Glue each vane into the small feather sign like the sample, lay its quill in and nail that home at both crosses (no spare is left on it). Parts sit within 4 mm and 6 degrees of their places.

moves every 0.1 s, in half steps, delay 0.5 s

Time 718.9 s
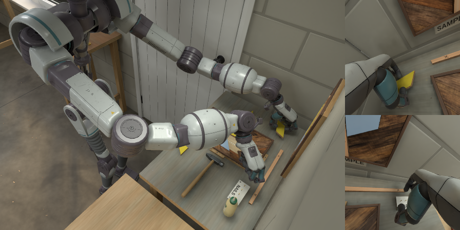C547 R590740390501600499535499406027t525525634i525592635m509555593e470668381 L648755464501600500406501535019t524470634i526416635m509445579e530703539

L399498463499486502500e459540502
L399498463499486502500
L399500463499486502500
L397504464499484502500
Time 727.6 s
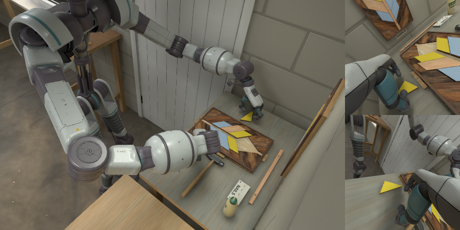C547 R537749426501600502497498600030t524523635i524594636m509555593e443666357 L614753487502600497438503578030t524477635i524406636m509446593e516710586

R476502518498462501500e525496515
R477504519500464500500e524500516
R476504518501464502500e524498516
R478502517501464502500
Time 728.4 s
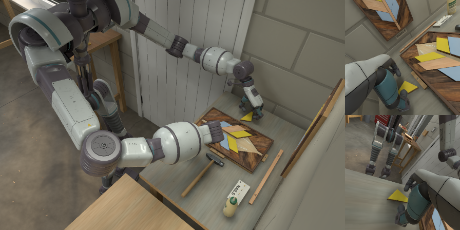C547 R526751433500600502445498584030t524523635i524594636m509555593e452667363 L613753487502600497438503578030t524477635i524406636m509446593e516710586

hold
hold
hold
Le495510489
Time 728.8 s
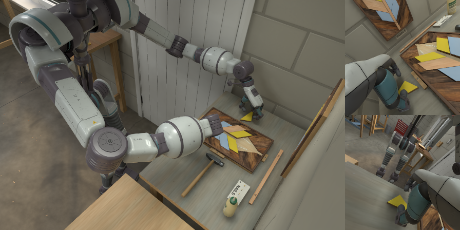C547 R522751436499600502427498569030t524523635i524594636m509555593e455667365 L614753487502600497438503578030t524477635i524406636m509446593e516710586

Le483528472
L499500498e477542457
Le473546450
Le473544445
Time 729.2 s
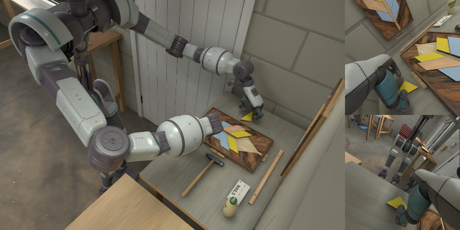C547 R521752436498600502425498566030t524523635i524594636m509555593e456667366 L614753487502600497438503578030t524477635i524406636m509446593e516710586

Le475540443
Le474536441
R500500500 Le475534438
Le476530434
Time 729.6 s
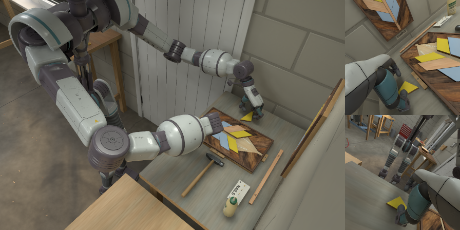C547 R521752437498600502425497566030t524523635i524594636m509555593e456667366 L613753487502600497438503578030t524477635i524406636m509446593e511718578

Le476528432
Le477524430
Le480518433
hold
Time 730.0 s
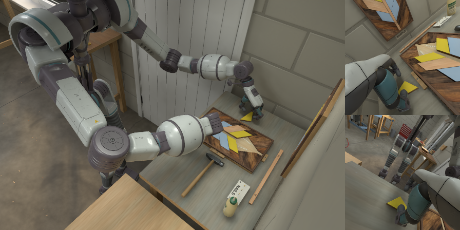C547 R522751437498600502425498566030t524523635i524594636m509555593e456667366 L614753487502600496438504578030t524477635i524406636m509446593e505726566

hold
hold
R501522502
R502540501
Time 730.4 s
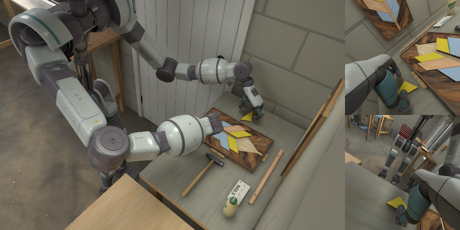C547 R522752436498600502425497566030t524523635i524594636m509555593e456667366 L613753487502600496438504578030t524477635i524406636m509446593e500731552

R502544501e505518511
R502530501e506508507
R500516500
hold
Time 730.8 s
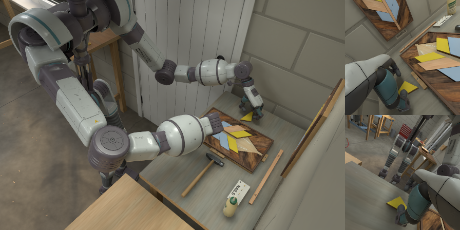C547 R522753437498600502425498566030t524523635i524594636m509555593e456668366 L614753487502600497438503578030t524477635i524406636m509446593e500732551

hold
Rt500501499i500498499
Rt501505499i501495499
hold
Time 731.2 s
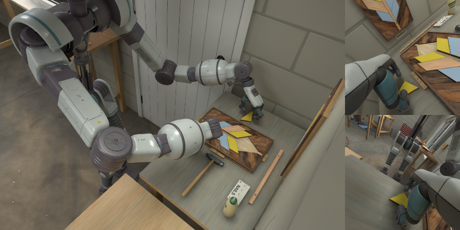C547 R522760437498600502425497566030t524523635i524594636m509555593e457671368 L614753487502600497438503578030t524477635i524406636m509446593e500732551

Rt500503499i500496499
Ri501495500
Rt500502500
Rt500501499i500499499
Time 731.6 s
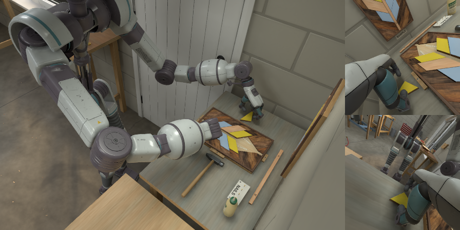C547 R522760437498600502425497566028t524525634i524591636m509555593e457671368 L613753487502600497438503578030t524477635i524406636m509446593e500732551

Rt501506498i501496498m500500497
Rt501509497i501492496m500499496
Rt501510497i501491496m500500496
Rt501511497i501489496m500500496
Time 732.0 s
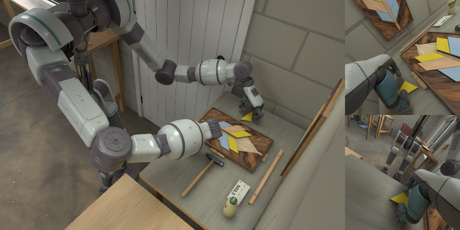C547 R522760437498600502425498566023t524527634i525586636m509555593e457671368 L614753487502600497438503578030t524477635i524406636m509446593e500732551

Rm500500496
Rm500500496
Rm500500496
hold
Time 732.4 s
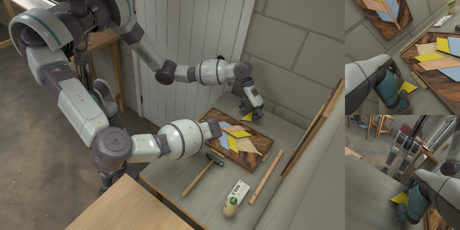C547 R522760437498600502425497566022t524528633i525587635m509554589e457671368 L614753487502600497438503578030t524477635i524406636m509446593e500732551

R502496501m500500496
R507478502500502500500
R515462502500506500500
R532466501500518500500m500501498
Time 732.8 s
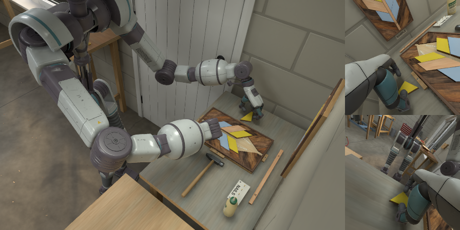C547 R522760437498600502425497566022t524528634i525587635m509555584e457671368 L614753487502600497438503578030t524477635i524406636m509446593e500732551

R547480505502528501500
R561490507502534501500e514502512
R564492506502536501500e517502514
R566492505502536499500e515502516
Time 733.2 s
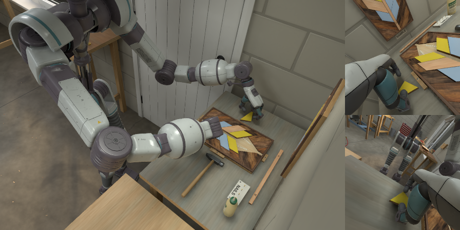C547 R524756437499600502426498568022t524528634i525587635m509555580e457669368 L614753487502600497438503578030t524477635i524406636m509446593e500732551

R567494507504536499500e515504516
R569494507504536499500
R571496508502536499500 L500502500501500502500
R578496508502536499500
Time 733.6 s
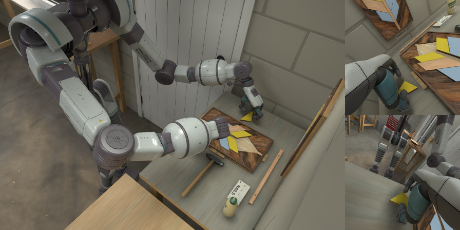C547 R535753438498600504444496583023t524528634i525587635m509556579e460669370 L614753487502600497438503578030t524477635i524406636m509446593e500732551

R584496508502536499500
R582500509502534499500e529502533
R578500510501534498500e528498529
R569498507501536498500e516500518
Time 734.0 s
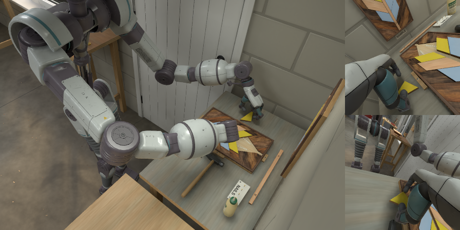C547 R550751440498600506468493595023t524528634i525587635m509556579e464670375 L613753487501600497438503578030t524477635i524406636m509446593e500732551

R558500506501536498500e505504509
R552502505503536495500e502504506
R552502505503536495500
R554500505501536498500
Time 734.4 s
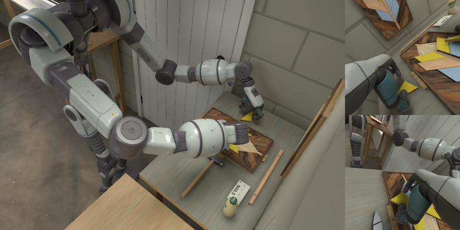C547 R567751442499600508493492599023t524528634i525587635m509556579e471671382 L614753487501600498438503578030t524477635i524406636m509446593e501732551

R555504509501536498500
R559504508501536498500
R561502507501536496500 L500498500
R559502508503536495500e515494516
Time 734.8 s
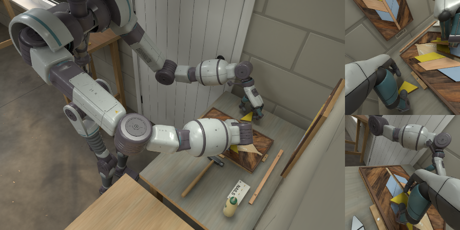C547 R580750444503599510520490597023t524528634i525587635m509556579e473671385 L614753487502600497438503578030t524477635i524406636m509446593e501731550

R557502508503534497500e516494518
R547500505501528498500
R535504504499520498500
R520502503499510496500t503511497
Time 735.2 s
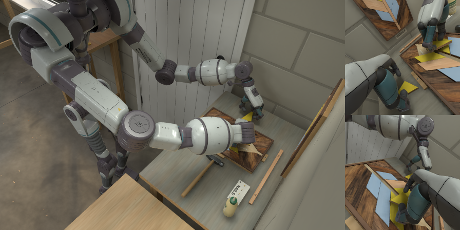C547 R592751445505599510545488589023t524528634i525587635m509556579e476672390 L614753487501600497438503578030t524477635i524406636m509446593e501731551

hold
hold
hold
R501508498500510500500
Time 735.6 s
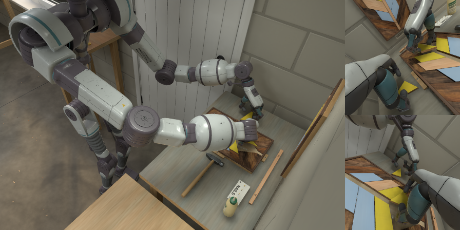C547 R602751447508599510562487577023t524528634i525587635m509556579e479671394 L613753487501600498438503578030t524477635i524406636m509446593e500732551

R501514496501516502500
R499520496501512502500
R499518498500506500500 L500504500
R500512500 L500520500e491506492
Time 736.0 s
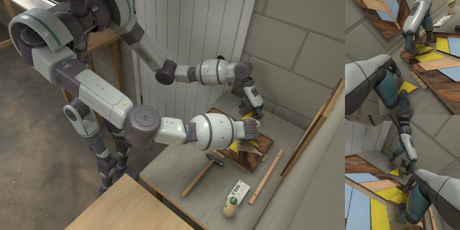C547 R603751447510599510563486577023t525528634i525587635m509556579e479671394 L613753487501600498438503578030t524477635i524406636m509446593e501732551

R501504502 L502540499499498498500
R503500503 L502542499
R507500504 L500532500
L500514500
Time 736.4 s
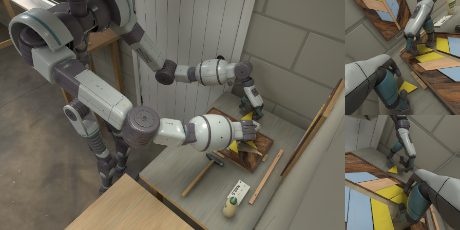C547 R603755446510599509569487571023t525528634i525587635m509556579e478672393 L614753487501600497438503578030t524477635i524406636m509446593e500732551

hold
hold
Rt501509497i501492498 Lt500498498i500502498
Rt500503499i500497499 Lt500495499i501505499
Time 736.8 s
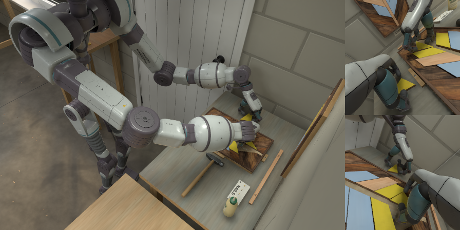C547 R604755446510599509569486571023t525528634i525587635m509556579e479672394 L614761487502600497437503578030t524477635i524406636m509446593e498733550

Rt500499500i500501500 Lt500496499i501505499
Li501505500
Rt500498500 Li500505500
Rt500497500i499504500m500499505 Lt500496500i500501500
Rt500494503i499507503m500498509 Lt500497499i500503499m500500499
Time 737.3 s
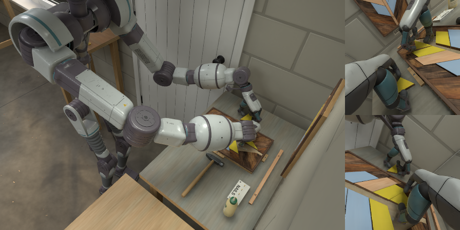C547 R604755447510599509569486571023t525528634i525587635m509556579e479673394 L614762487502600497437503578029t524476634i524408635m509446593e498734550

Rt499496503i499506503m500498509 Lm500500497
Rm500500508 Lt501496498i501505498m500500496
Rm500501505 Lt501495498i501506498m500500496
Rm500501504 Lt501494498m500500496
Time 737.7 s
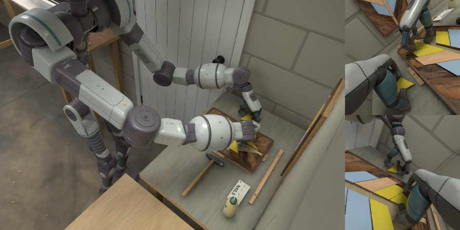C547 R604755447510599509569486571025t524526634i525588635m509556579e479673394 L614762487502600497437504578024t524473634i525413635m509446593e498734550

Li501507498m500500496
hold
Lt500492498i501508498m500500497
hold
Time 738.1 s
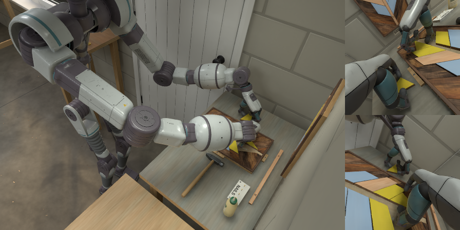C547 R604756447510599509569486571032t524522637i524594638m509554590e479673394 L614762487502600497437504578023t524473634i525412635m509446589e498734550

R501498498 L499498498t501491497i502509497m500499498
R500480494500502500500 L498480494500502500500
R500464487500506500500t501502497i501498497e498466478 L497462488500506500500t501490497i501510496m500499498
R501466477502518501500t501505496i501495497e493460471 L492462479500516500500
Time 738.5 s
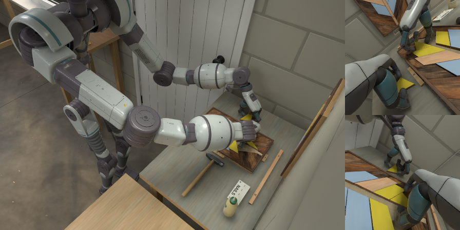C547 R604755447510599509569486571032t524522637i524594638m509554593e479673394 L614762487502600497437504578023t524473634i525412635m509446585e498734550

R501484468505528503500t500508497i501492498 L486478469500528500500t501489497i501511496m500500498
R498502459506534505500t500510499i501490500 L482494461498534501500
R503498453505536503500i501493500 L483492457496534499500
R503494453505536503500t500505500i501495500 L482488455496534499500t502489496m500500498
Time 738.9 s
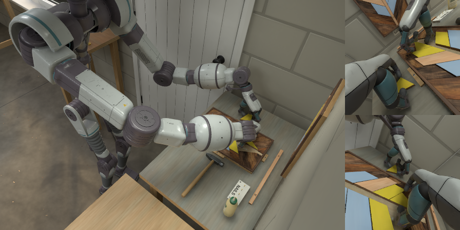C547 R604753446510599509570486570032t524522637i524594638m509554593e478669392 L613759486502600497438504578023t524472634i526412636m509445582e499733549

R499502454504536505500t500499500i500499500 L481494456498534501500
R500502452503536503500t500498499i500496499m500500499e505446488 L479494452498536501500
R502500449503536503500t500497500i500498500m499500500e508440491 L478492448496536501500
R502502443505536503500t500502500i500498500e507446496 L477496444496534501500
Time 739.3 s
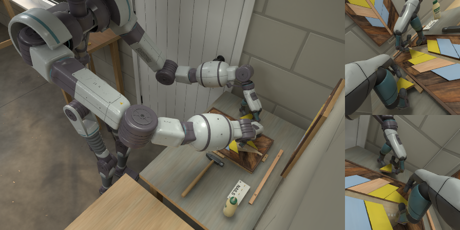C547 R605750438510599510584486553017t524531633i525584636m509554593e476662385 L610755479502600496455505589023t523472634i525413635m509445580e503730548

R499506442506534505500t500504500m500500501e508456498 L477500442498534501500
R503500441505534503500t500505500e500474494 L478496448498536499500
R502502445505536503500t500502499i500497499m500500499e490498488 L482498455496534501500
R498506452504538501500t500505498i501493497m500500496e488510487 L484500461497534503500
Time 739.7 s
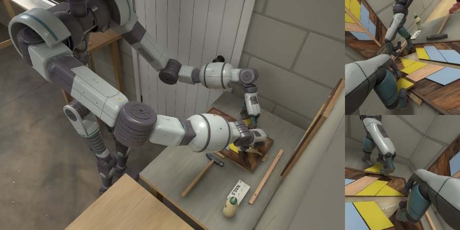C547 R605749428510599511595487529014t524532633i526580635m509554592e477651382 L606753469501600494480506598023t524472634i525412635m509445579e508726544

R501504460504536501500t500501500i500501500m500500501e488512487 L485500463497536503500
R502500464504536499500m500500502e488516489 L485498463498536501500
R500508465506536498500e486524489 L485502463498534501500
R501504462506536498500i500501501 L484500461498534501500e530462468
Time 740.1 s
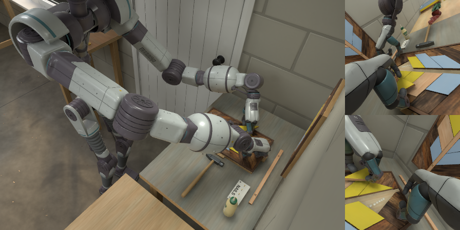C547 R606750416511599512599489503010t524536633i526579635m508554593e476646380 L601753457500600492506508599023t524472634i525412635m509445579e513721538

R501502460506536498500 L484500459497534503500e535454471
R501506460504536499500 L484504461499534502500e532454466
R500506458504536499500 L484502461498532501500e528454462
R500506458506536498500 L486502467498526501500e524458470
